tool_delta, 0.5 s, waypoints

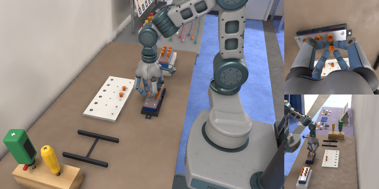R 26 573 729, 1 100 1, -94 1 -35, 23, tips 0 -21 157, 21 0 157, 0 21 157, -21 0 157. Base. Camera 654, 0 63 78, 100 1 0

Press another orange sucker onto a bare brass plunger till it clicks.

R447558473500500495501t500500500i501500500m500501500r500500500 B500500500
